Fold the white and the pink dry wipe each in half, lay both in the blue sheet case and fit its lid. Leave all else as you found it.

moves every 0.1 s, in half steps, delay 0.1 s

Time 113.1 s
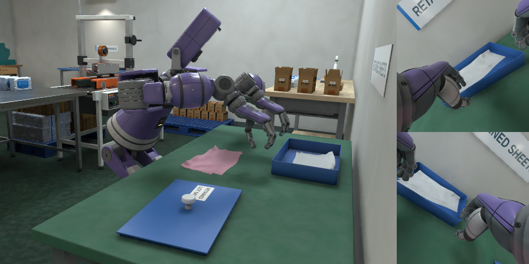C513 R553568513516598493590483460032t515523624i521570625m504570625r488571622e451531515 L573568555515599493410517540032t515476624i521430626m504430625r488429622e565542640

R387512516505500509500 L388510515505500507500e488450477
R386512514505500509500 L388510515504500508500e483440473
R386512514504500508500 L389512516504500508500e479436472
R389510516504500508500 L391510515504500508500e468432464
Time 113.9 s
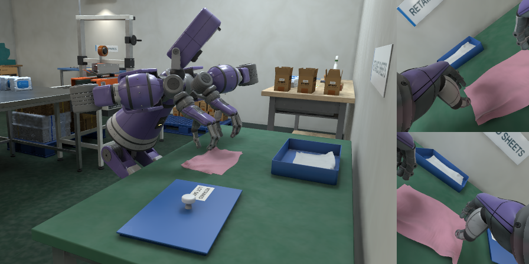C513 R508573519506600496591493459032t515523624i521570625m504570625r488571622e410537523 L528573562507600496409508541032t515476624i521430626m504430625r488429622e556521629

R447526506 L448526507e482514475
R465526505 L465526505e485512480
R485516503 L483516502e493510489
R494508501
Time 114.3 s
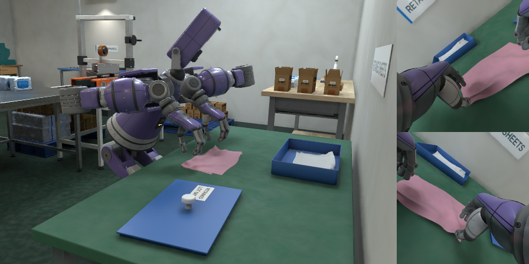C513 R498578520506600498591494459032t515523624i521570625m504570625r488571622e398540530 L519578563506600498409506541032t515476624i521430626m504430625r488429622e551522623

hold
hold
R498516499 L498518499
R497534497 L498534499
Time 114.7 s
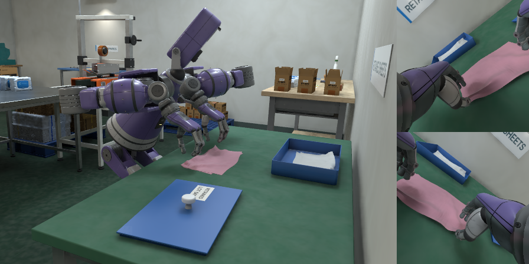C513 R498579520506600498591494459032t515523624i521570625m504570625r488571622e397540531 L518579563505600498409506541032t515476624i521430626m504430625r488429622e551523622

R496538499 L498538499
R497532500 L498532499
R500526500 L497526500
R500522500 L500522500
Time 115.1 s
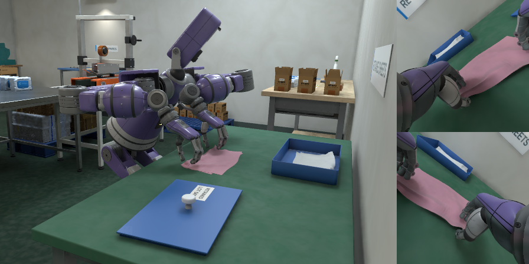C513 R497586520505600498591494459032t515523624i521570625m504570625r488571622e396540531 L518586563505600498409506541032t515476624i521430626m504430625r488429622e551527621

R500514500 L500514500
hold
hold
hold
R504504498t500504501i500496500m500495500r500495500 L504504498t500496500i500506500m500504500r500505500
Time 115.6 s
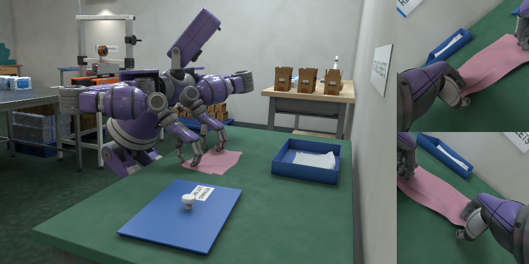C513 R497588520505600498591494459032t515524624i521570625m504570625r488571622e396540531 L518588563505600497409506541031t515476624i521430626m504430625r488429622e550528621

R508504496 L508504496
R509504495i500495500m500495500r500495500 L511504496t500495500i500506500m500504500r500505500
R509506495t501508499i500495500m500495500r500495500 L512506494i500506500m500505500r500505500e506508505
R509506495t501510499i500495500m500495500r500495500e508502493 L512506494t500494500i500506500r500505500e507520503
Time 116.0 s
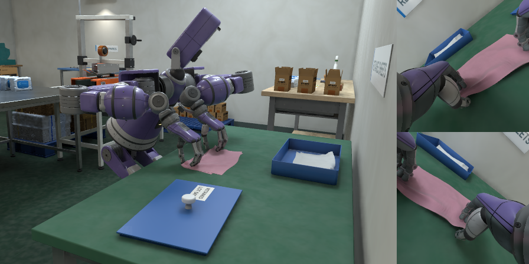C513 R498587520505600498591495459030t514521626i521566625m504565625r488566622e398540531 L518587562505600497409505541026t515476625i521436626m504434625r488434622e551528621

R511506493i500495500m500495500r500495500e509506492 L512506494t501493500i500506500m500505500r500505500e507522503
R511506493t501509499i500495500m500495500r500495500 L513506497t501492499i500506499m500505500r500505500
R512506492t501510499i500495500m500495500r500495500 L514506496t501490499i500506500m500505500r500505500
R509506495t500509499i500495500m500495500r500495500 L512506494t500490499i500505500m500505500r500505500
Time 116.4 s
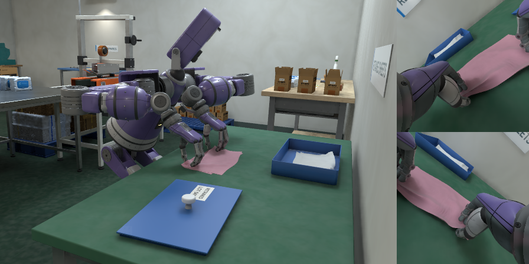C513 R500587519505600498591495460019t515526625i521560625m504559625r488560622e399540529 L520587562505600498409505541019t515475625i521443625m504440625r488441622e552531622

R509506495t500509499i500495500m500495500r500495500 L511506496i500505500m500505500r500505500
R507506495500502500500t500509499i500495500m500495500r500495500 L510506498t500491499i500506499m500505500r500505500
Rt500509499i500495500m500495500r500495500 Lt501491499i500506499m500505500r500505500
Rt500509499i500494500m500494500r500495500 Lt501490499i500505499m500505500r500505500
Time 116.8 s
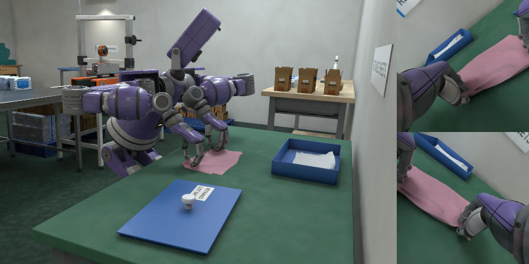C513 R501587519505600498591495459008t515530625i521554626m504553626r488553622e401540528 L521587561505600497409505541008t514471625i521449625m504446625r488447622e552531622

Rt500508499i500494499m500495500r500495500 Lt501490499m500505500r500505500
Rt500509499i500495499r500496500 Lt500490499m500505500r500504500
Rt501509499 Lt500489499m500504500
Rt501510499 Lt500488499
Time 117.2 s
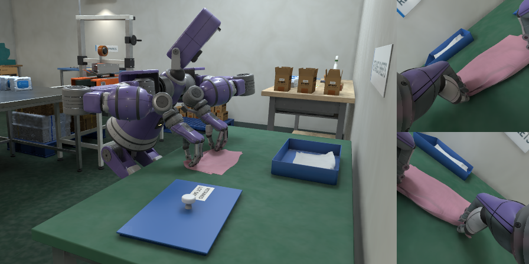C513 R501587519505600498591495459000t514535626i521549625m504548626r488548622e401540528 L521587561505600497409505541001t515468626i521452625m504451626r488452622e553531622

Rt501511499m500498499 Lt500487498
Rt501511497i499496498m500497498 Lt501486496i500503499m500503499
Rt502520493i499490496m501494497 Lt502477492i499509496m501505497
Rt503528489i498486494m501492496 Lt503470488i498513494m501508495
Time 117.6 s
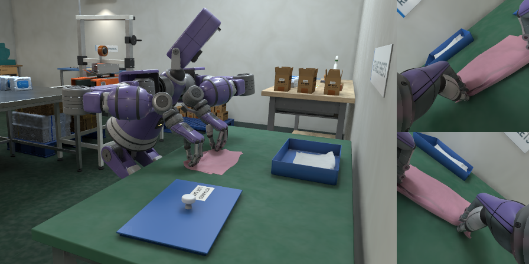C513 R501587519505600498591495459000t515536627i521550625m503548626r488547622e401540528 L521587561505600497409505541000t514466627i521451625m504452626r488453622e553531622

Rt503529488i498485494m501492496 Lt503468488i498513494
Lt503469488
hold
Li502514494
R500504497 L503504500
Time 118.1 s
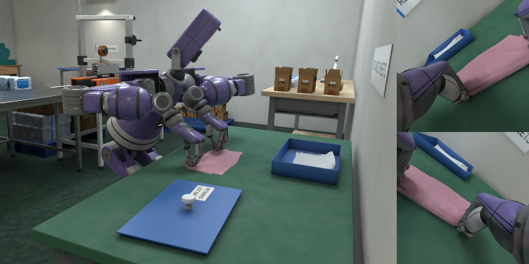C513 R501587519505600498591494459000t513536626i519549625m503547626r488547622e401540528 L521587561505600497409506541000t514465626i518451625m504452626r488453622e553531622

R500492497 L503492500
R500478497 L504478498
R500464500 L503466500500500500500
R500460500 L500462500
R500462500 L500464500
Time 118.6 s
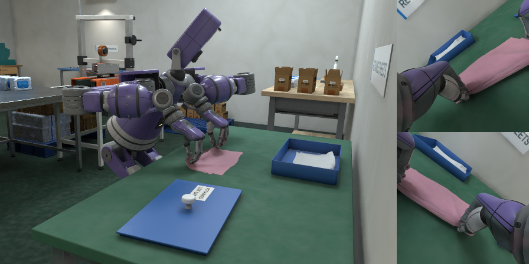C513 R501584518505600498591495459000t513536626i519549625m503547626r488547622e401540528 L522583561505600498409506541000t515465626i520451625m504452626r488453622e553529623

R500470500 L500470500e498464506
R500482500 L500480500
hold
hold
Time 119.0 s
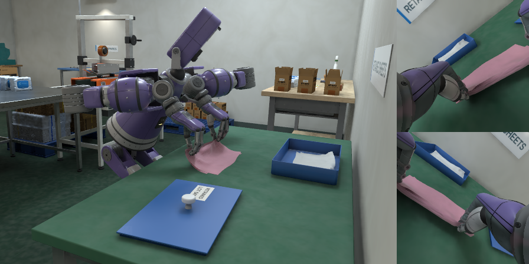C513 R501577518505600498591494459000t513536626i519549625m503547626r488547622e401538528 L522577561505600497409506541000t515465626i520451625m504452626r488453622e552523623

hold
hold
hold
R508484496 L507484498e501478506
R516464493 L515466494e497454513
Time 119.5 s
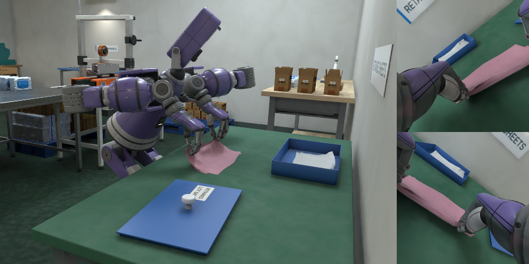C513 R501577518505600498591494459000t513536626i519549625m503547626r488547622e401538528 L522577561505600498409506541000t515465626i520451625m504452626r488453622e552524623

R524444489 L524446489e497450516
R531434487 L531434487e502460520
R535426485 L537424486e496442525
R537428486 L538426487e494442526
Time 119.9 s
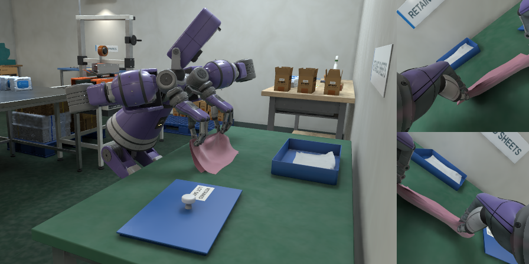C513 R506567516505600498591494459000t513536626i519549625m503547626r488547622e407537524 L526567559505600498409506541000t515465626i520451625m504452626r488453622e552515626

R544430490 L544430490e500460526
R559436494 L556436494e509474530
R574454503 L572454504
R586470511 L584468511
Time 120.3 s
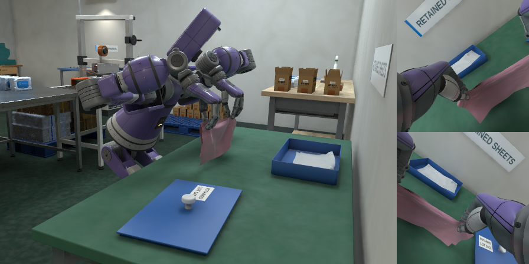C513 R515552514505600498591495459000t513536626i519549625m503547626r488547622e420532519 L536552557505600498409506541000t515465626i520451625m504452626r488453622e552506632

R597486517499498502500e593468487 L595488520e540520545
R605500523e596470493 L601500525e543524552
R607506527 L601510530
R601510528 L597510529500498500500
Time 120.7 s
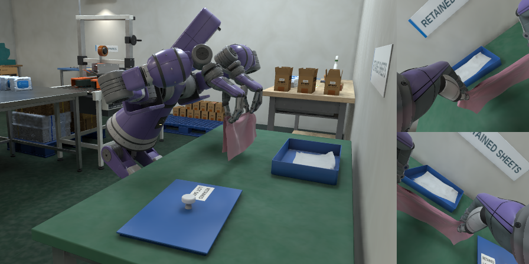C513 R535548517504600498591496460000t513536626i519549625m503547626r488547622e440525516 L555549560505600498409505541000t515465626i520451625m504452626r488453622e559508642

R594510524 L591508527
R583508521 L579506523
R560506515 L559506516
R541502510 L540504511
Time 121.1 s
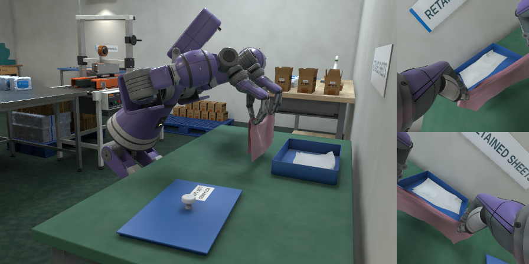C513 R554550522504600498591496460000t513536626i519549625m503547626r488547622e459523517 L573550566505600498409505540000t515465626i520450625m504452626r488453622e565512651

R520502504 L521502506500500500500
hold
R500500500
hold
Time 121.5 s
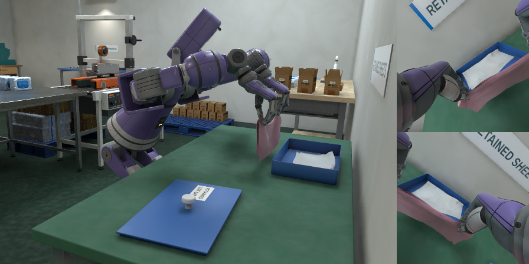C513 R560551524504600498591495460000t513536626i519549625m503547626r488547622e464523518 L579551567505600498409505540000t515465626i520450625m504452626r488453622e566513653

hold
hold
hold
hold
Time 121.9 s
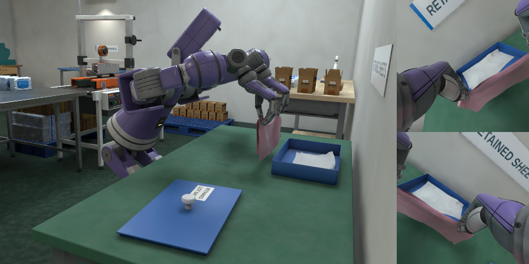C513 R560551524504600498591495460000t513536626i519549625m503547626r488547622e464523518 L579551567505600498408505540000t515465626i520450625m504452626r488453622e566513653

hold
hold
R513510493500498497500e504500501 L513510493498500499500
R531522487499498494500e513504503 L531522487498500496500
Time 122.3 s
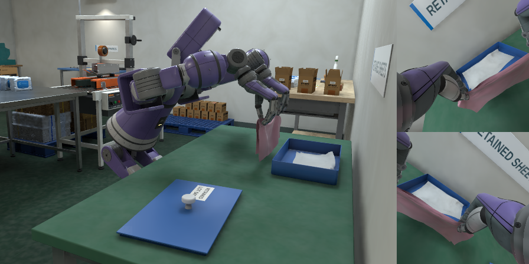C513 R560551524504600498591495460000t513536626i519549625m503547626r488547622e464523518 L579551567505600498408505540000t515465626i520450625m504452626r488453622e566513653

R548536479498500493500 L548536479498500493500e503520493
R558544475496500492500 L558544475498500490500e503524487
R561546472495500491500 L561546472496500489500e503528487
R561550472495500491500 L563550473495500491500e505532484
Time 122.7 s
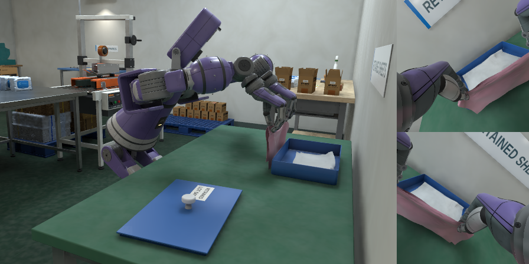C513 R569557520509600497591491460000t513536626i519549625m503547626r488547622e468525519 L588557563509600496409510540000t515465626i520450625m504452626r488453622e567517651

R560550474496500489500 L561550475495500491500e501534486
R557546477496500489500 L557546477495500491500e501534483
R545540480495500491500 L545540480496500492500e498526486
R534528484 L534528486496500492500
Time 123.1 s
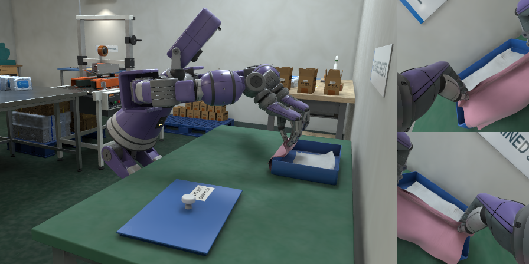C513 R581567515515599494591484461000t513536626i519549625m503547626r488547622e477530521 L600567558515599494410516539000t515465626i520450625m504452626r488453622e567524647

R518514491498500496500 L518512491
hold
L500500500
hold
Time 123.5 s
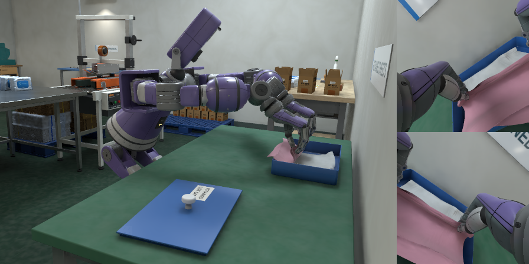C513 R586571512518598492590480461000t513536626i519549625m503547626r488547622e480533523 L605571556518598492410520539000t515465626i520450625m504452625r488453622e567526645

hold
hold
hold
R512508494500500497500 L514508496498500499500
R527518489498500496500 L527516489498500496500
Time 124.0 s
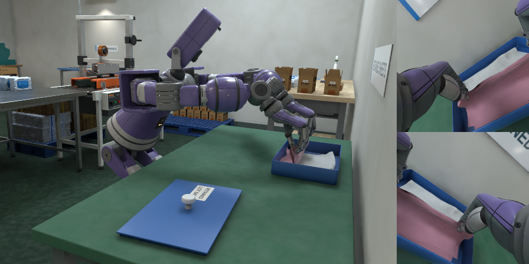C513 R586571512518598492590480461000t513536626i519549625m503547626r488547622e480533523 L605571556519598492410520539000t515465626i520450625m504452625r488453622e567526646

R542528483497500495500 L543528481498500493500
R550530479496502492500 L550530479496500492500
R548530479496500492500 L546530481496500492500
R541526481498500493500 L542526483498500493500
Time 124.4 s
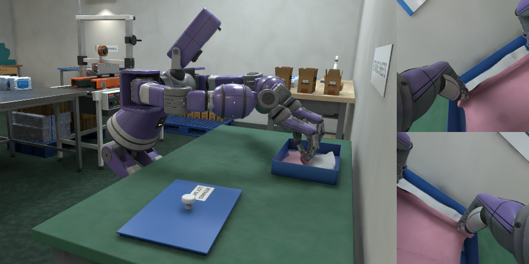C513 R595577509523597490589475461000t513536626i519549625m503547626r488547622e486536526 L614576552523597490411525539000t515465626i520450625m504452625r488453622e566531642

R535520482498500496500 L537522483498500496500
R534518484 L533520485
R530518488 L530516488498500499500
R526516490 L524514489
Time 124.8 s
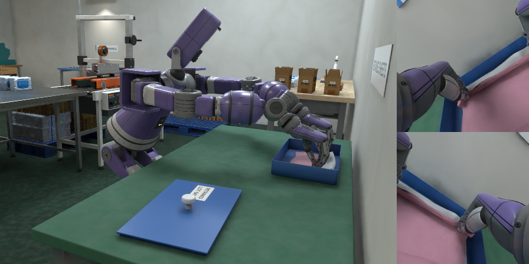C513 R603581505525596490588473462000t513536626i519549625m503547626r488547622e494540532 L622581549525596489412527538000t515465626i520450625m504452625r488453622e563536636

R515508494 L515508494
hold
R500500500498500499500
hold
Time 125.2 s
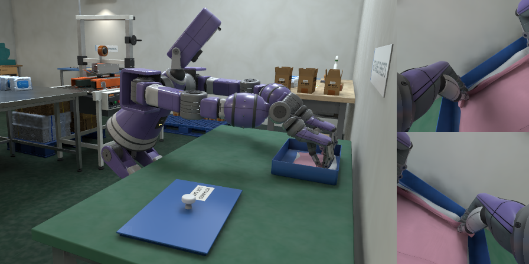C513 R605582504525596489588473462000t513536626i519549625m503547626r488547622e499541536 L624582548525596489412527538000t515465626i520450625m504452625r488453622e561538632

hold
Lt503471489
Rt504520493i501493497m501499498r499505500 Lt502479492i501507497m500501498r499495500
Rt503504497i502507500m500511500r499515501 Lt501495497i502492501m500490500r499487500
R501498498t502493498i502515501m500515500r500517500 Lt500507498i501484501m500484500r500483500
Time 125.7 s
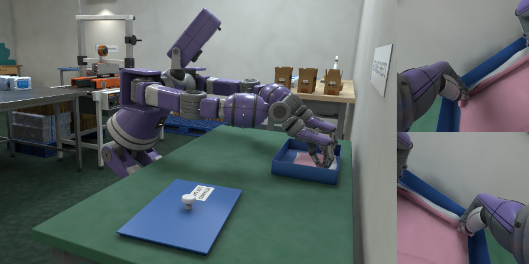C513 R605582504525596489588472462000t513537626i519549625m504548626r487549622e499541536 L624582548525596489412528538000t515464626i521450626m504451625r487451622e561538632

Rt502489499i501516500m501515500r501511499 Lt499511499i500484500m500485500r501488500
R500500500t500488500i501514500m501511500r501508499 Lt499512500i500488499m500489500r501491500
Rt500494501i500506500 Lt500505500i500496499m500495500
Rt500499500
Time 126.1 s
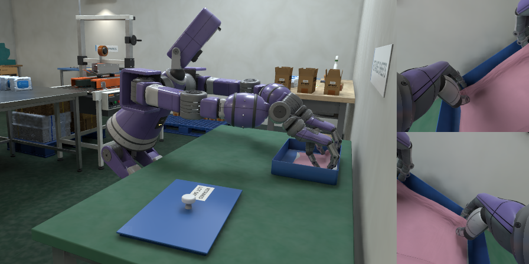C513 R605582504525596489588472462023t515527624i521566625m504565625r488565621e499541536 L624582548525596489412528538024t515473624i521433625m504434625r488435622e561538633

Ri500499500
hold
R500498500 L500498497
hold
